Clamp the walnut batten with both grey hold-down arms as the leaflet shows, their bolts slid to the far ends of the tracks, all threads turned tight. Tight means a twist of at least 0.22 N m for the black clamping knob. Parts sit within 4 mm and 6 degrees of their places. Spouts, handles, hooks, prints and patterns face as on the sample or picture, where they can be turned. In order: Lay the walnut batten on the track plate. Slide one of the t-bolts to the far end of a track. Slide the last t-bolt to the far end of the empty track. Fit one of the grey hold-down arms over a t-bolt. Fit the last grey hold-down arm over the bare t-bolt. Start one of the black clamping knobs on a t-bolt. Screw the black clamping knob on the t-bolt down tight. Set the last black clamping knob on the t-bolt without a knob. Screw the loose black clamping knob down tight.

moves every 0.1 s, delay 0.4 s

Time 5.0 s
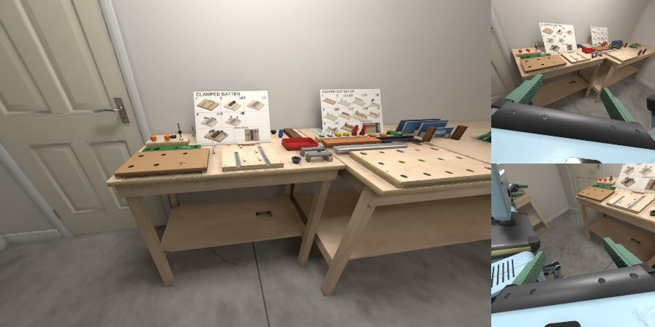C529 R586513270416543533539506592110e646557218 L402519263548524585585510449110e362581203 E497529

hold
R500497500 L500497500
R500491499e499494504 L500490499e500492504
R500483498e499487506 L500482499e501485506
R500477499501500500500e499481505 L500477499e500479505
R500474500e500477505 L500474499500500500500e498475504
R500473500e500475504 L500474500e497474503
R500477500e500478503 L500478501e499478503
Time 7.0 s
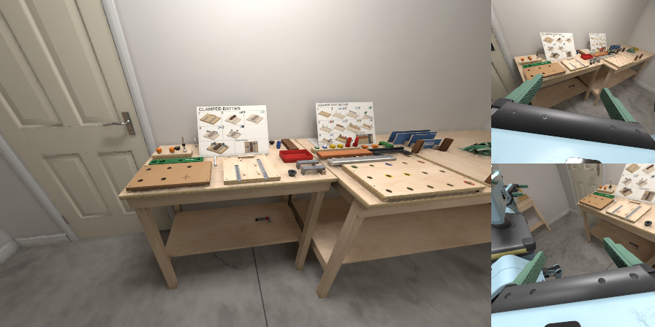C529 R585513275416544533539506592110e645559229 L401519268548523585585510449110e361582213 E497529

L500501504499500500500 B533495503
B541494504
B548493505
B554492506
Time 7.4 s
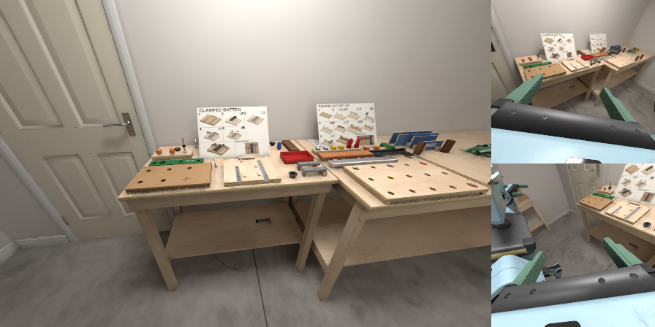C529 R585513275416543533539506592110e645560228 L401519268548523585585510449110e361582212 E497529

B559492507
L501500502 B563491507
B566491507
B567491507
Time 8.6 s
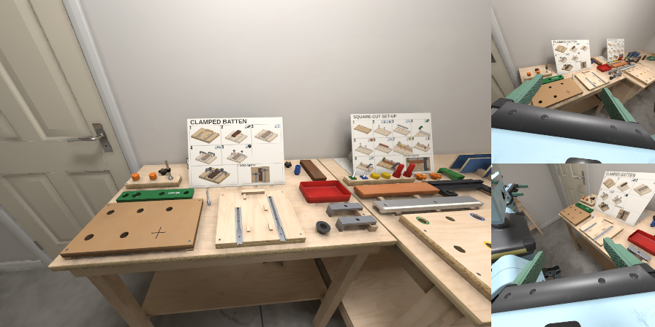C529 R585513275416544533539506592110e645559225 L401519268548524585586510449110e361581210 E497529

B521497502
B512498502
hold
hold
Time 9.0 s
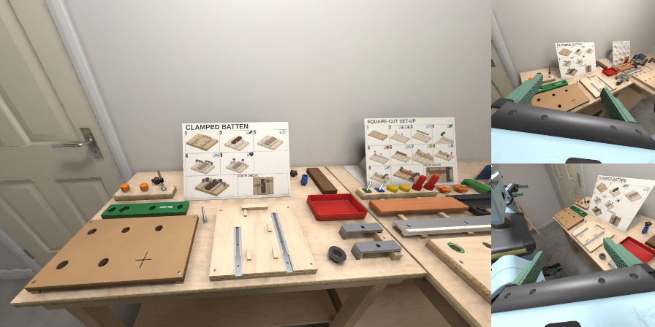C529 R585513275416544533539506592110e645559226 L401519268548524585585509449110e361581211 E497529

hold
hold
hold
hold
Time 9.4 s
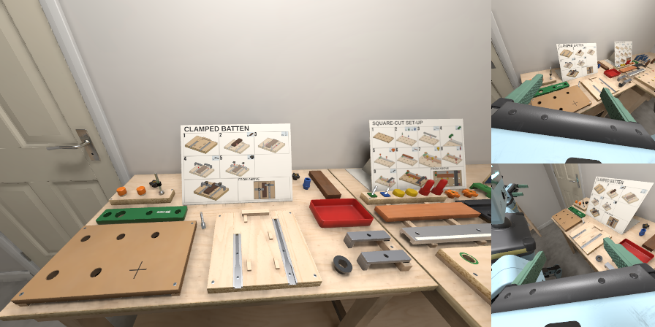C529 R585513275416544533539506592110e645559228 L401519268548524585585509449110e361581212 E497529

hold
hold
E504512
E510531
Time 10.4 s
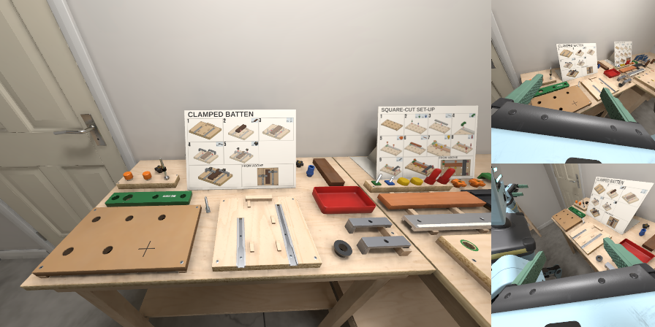C535 R587511273417544536542506590110e645557225 L403517272551524583584510446110e361579218 E498535

hold
hold
hold
hold
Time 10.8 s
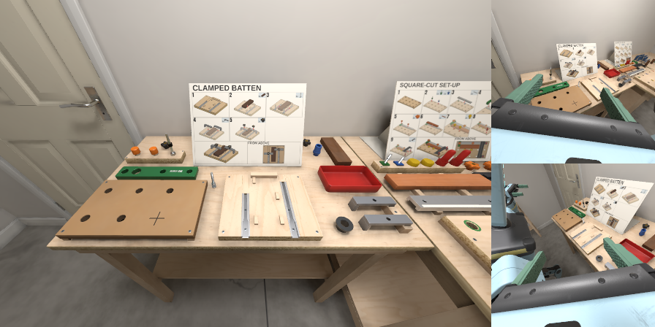C540 R588509272418544538545506589110e645555221 L404515276553524582582510444110e360577223 E500540

R501500502
R502501505499501501500
R503501509498503503500
R505501512498504504500e499505504
R507502515497504504500e499506505
R508503519497505505500e498505507
R508505523496506505500e498506507
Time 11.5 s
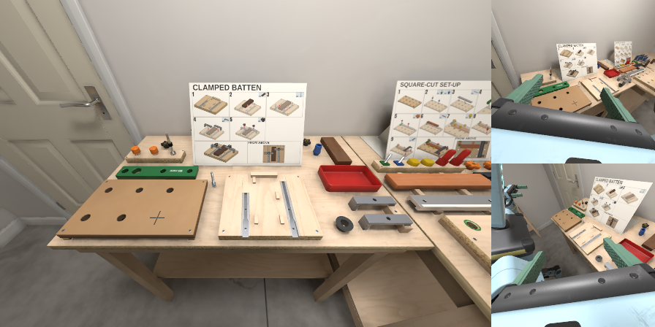C540 R589509273418543539546507589110e645555221 L404515276553524582582510444110e360577223 E500540

R509506526495506506500e498507508
R510508530495507507500e497508510
R510510533494508507500e497508510
R510513535494509506500e497507510
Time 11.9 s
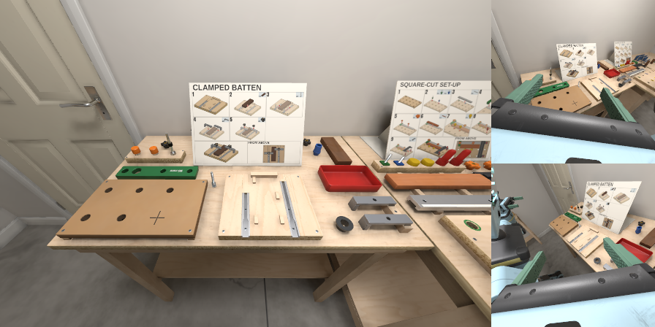C540 R592511281418539543551515585110e644558223 L404515276553524582582510444110e360577223 E500540

R510515538493509506500e496509513
R509517540492509507500e495509515
R508521542492509506500e494509516
R506523544492510505500e494508516
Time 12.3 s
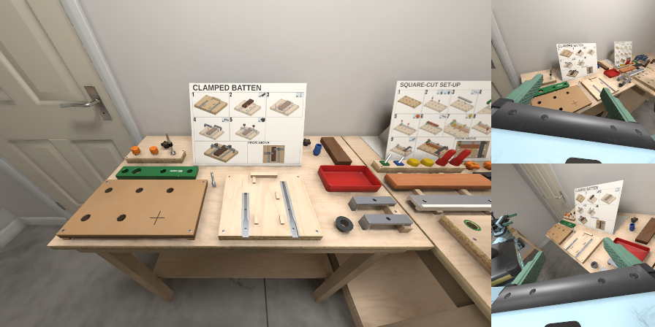C540 R596515294420535548558528577110e643560227 L404515276553524581582510444110e360577223 E500540

R504526545491510504500e493507518
R502529546491510503500e492507520
R500531546491510502500e492505519
R497533545491509501500e492504519
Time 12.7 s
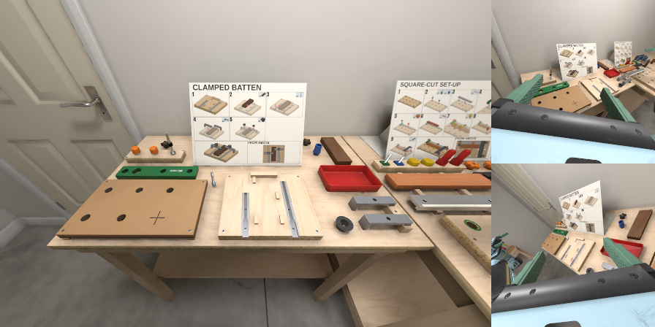C540 R600523312423534554564542564110e641564234 L404515276553524582582510444110e360577223 E500540

R495534544491509500500e491503520
R493535543491509498500e490501521
R492535541492509497500e490499521
R491535539493509495500e490499520
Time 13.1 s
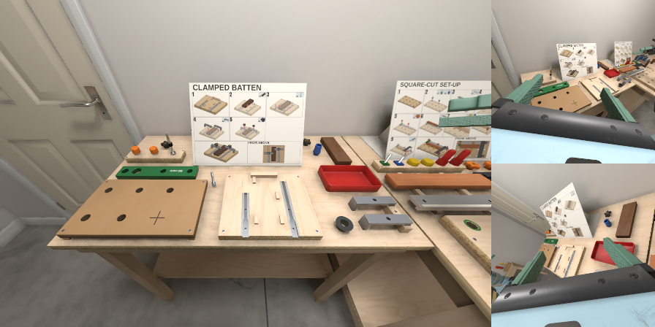C540 R600536333430539560570553548110e638567242 L404515276553524582582510444110e360577223 E500540

R491535537493509493500e490497520
R490533535494508492500e489495520
R491531532496507492500e489494520
R492528529497507491500e490493518
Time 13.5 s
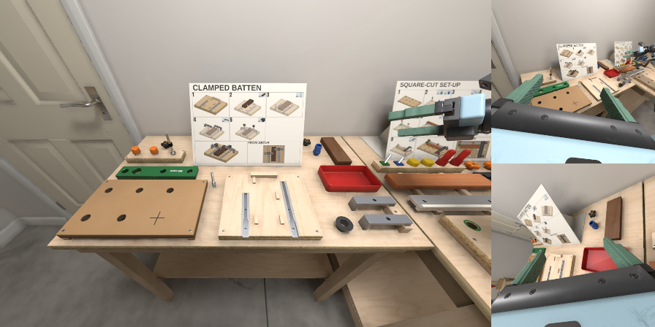C540 R597552351440550562577555531110e634567252 L404515276553524582582510444110e360577223 E500540

R493526527497507490500e490491517
R495522525498506489500e489491517
R497520523499505488500e489492516
R498517520500505488500e490492514
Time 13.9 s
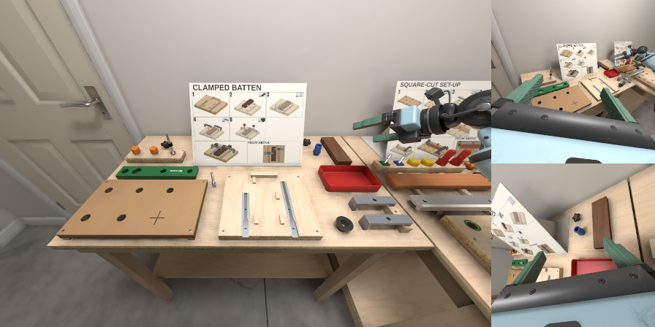C540 R593566366453561564586547518110e629565261 L404515276553524582582510444110e360577223 E500540

R500513518501505489500e491491513
R501510517501504489500e492490510
R502509515501504490500e492490511
R502506514502503491500e493491509
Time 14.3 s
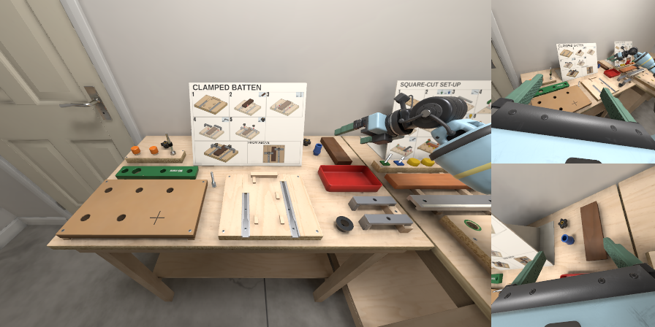C540 R590576377470570565594532509110e624561269 L404515276553524581582510444110e360577223 E500540

R503504512502502491500e493492509
R504502510502502492500e494493507
R503501508502502493500e495494506
R503500507501502494500e495495505
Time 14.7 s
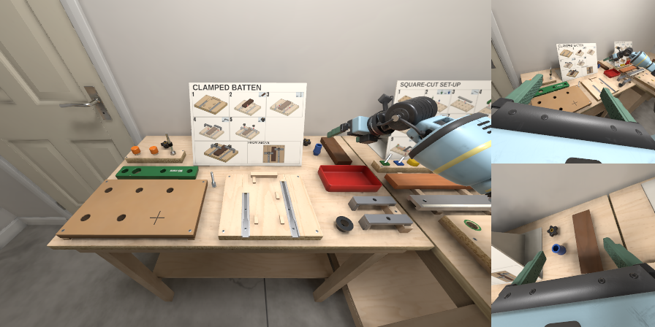C540 R591581384486572568599516503110e620557274 L404515276553524582582510444110e360577223 E500540

R503500505501501495500e497496504
R501500503501500497500e498498503
R501500502501500498500e499498501
hold
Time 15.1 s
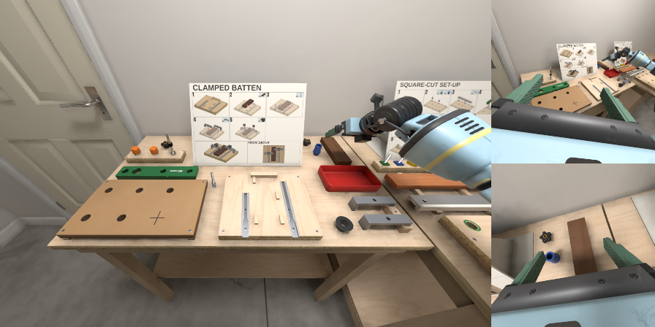C540 R592582389497571570600504501110e617554277 L404515276553524582582510444110e360577223 E500540

R500500500
hold
hold
R500509500500500500481
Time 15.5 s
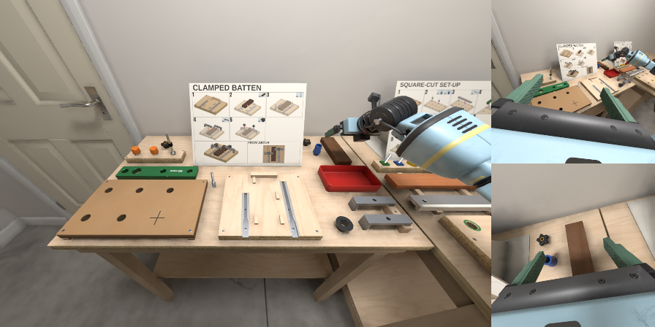C540 R593582390500571571600500500110e616553278 L404515276553524582582510444110e360577223 E500540

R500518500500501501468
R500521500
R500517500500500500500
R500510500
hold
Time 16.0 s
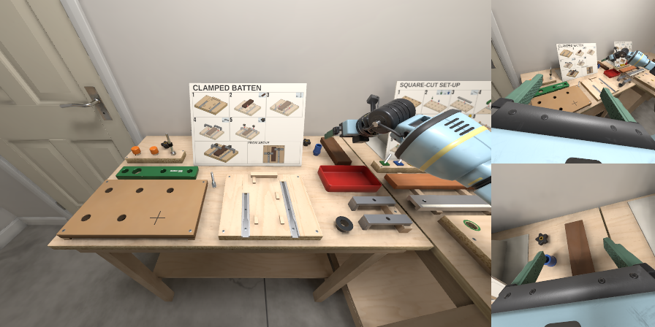C540 R593585390500571571600500500110e616554278 L404515276553524581582510444110e360578223 E500540

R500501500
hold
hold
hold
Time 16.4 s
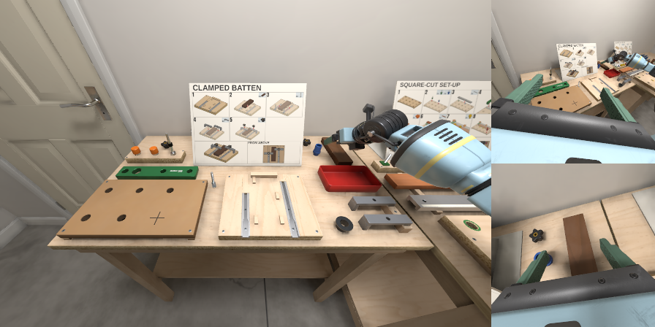C540 R593590390500571571600500499091e616557278 L404515276553524581582510444110e360577223 E500540

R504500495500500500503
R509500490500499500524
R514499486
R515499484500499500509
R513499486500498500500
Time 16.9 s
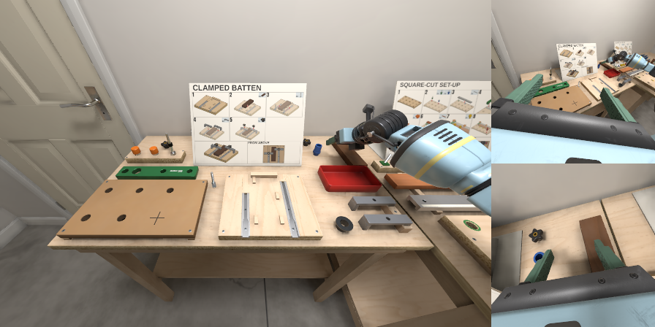C540 R593590390500571571600500500078e616557278 L404515276553524582582510444110e360577223 E500540

R510500490
hold
R501501499
hold
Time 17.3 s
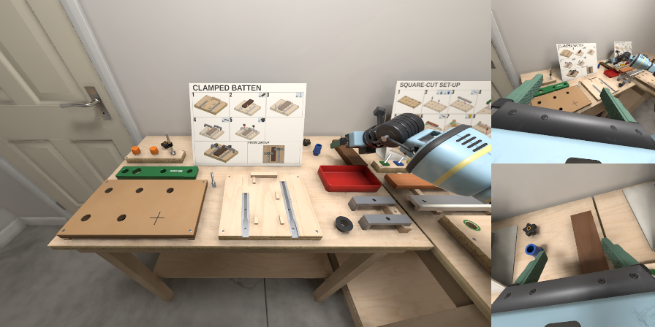C540 R599590384499571571600500501104e622557272 L404515276553524581582510444110e360577223 E500540

hold
R503507503500500500494
R506514506500500500491
R505517508
R503517508
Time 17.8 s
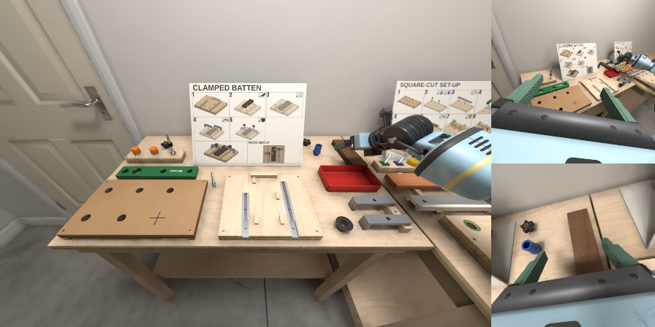C540 R601590382498571571600500502104e625557269 L404515276553524581582510444110e360577223 E500540

R502516507
R501513506
R500507504
hold
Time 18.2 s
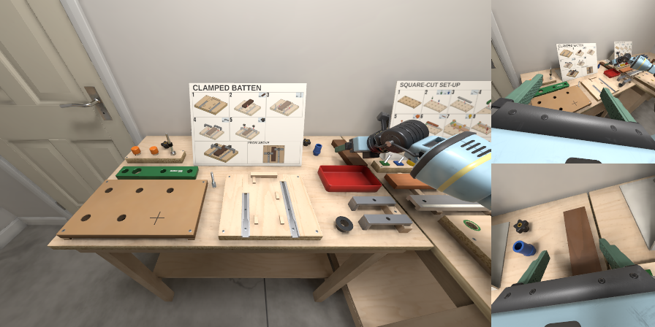C540 R603595384498571571600500502095e623559270 L404515276553524581582510444110e360577223 E500540

hold
R500500500500500500460
R500500500500500500460
R499500500500500500460
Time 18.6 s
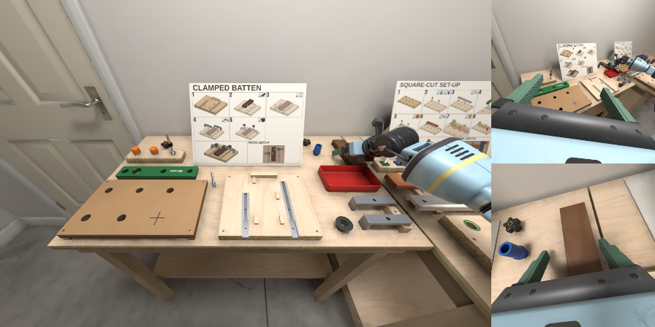C540 R603601387498571571600500502095e621561272 L404515276553524581582510444110e360577223 E500540

R499500500500500500460
R499500500500500500460
R500500500500500500490
R500500500500500500490
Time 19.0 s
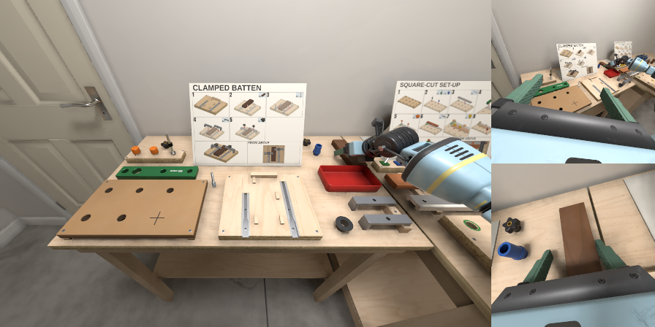C540 R603601387498571571600500502074e621561272 L404515276553524581582510444110e360577223 E500540

R500500500500500500490
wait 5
R500490499
R499478498
R496468492500501500500
R491465484
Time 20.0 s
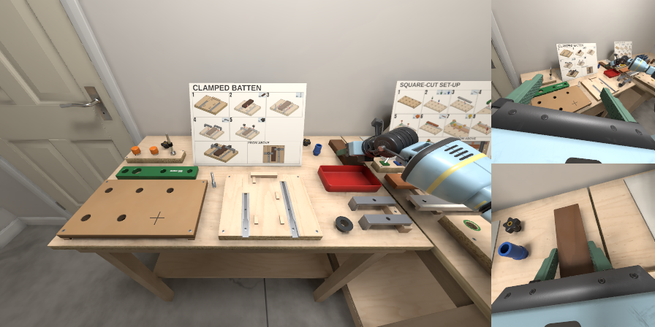C540 R603601387498571571600500502055e621561272 L404515276553524581582510444110e360577223 E500540

R484467475500502500500e515486486
R477471468e515487486
R469480467500501500500e511493488
R463487468500501500500e505496494
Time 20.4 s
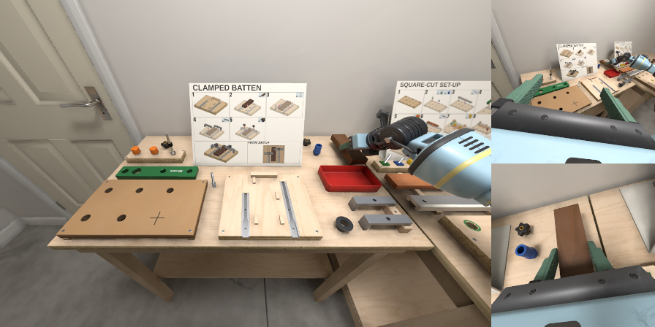C540 R602591384499571570600500501055e622558271 L404515276553524581582510444110e360577223 E500540

R459492470
R457495471
R456497472
R456498472
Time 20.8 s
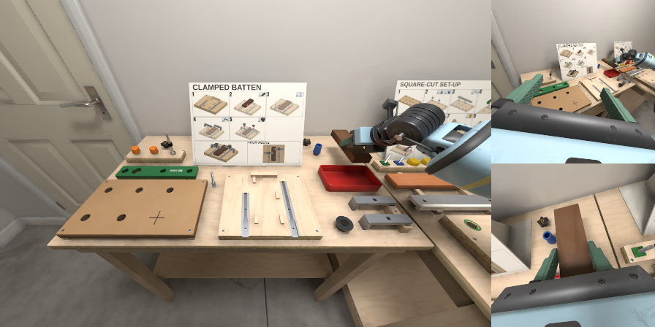C540 R590580371501571571600500499055e628553266 L404515276553524582582510444110e360577223 E500540

R455499473500500501500
R455500474e486500516
R455502474e482500519
R455502475e478502521
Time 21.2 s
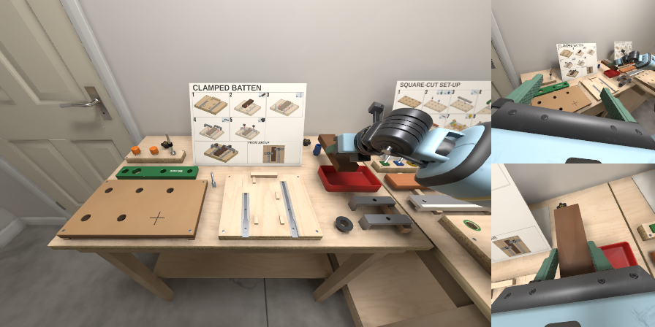C540 R572578358501571571600500498055e627553267 L404515276553524581582510444110e360577223 E500540

R454504476
R454505477
R454507477
R454507478500499500500
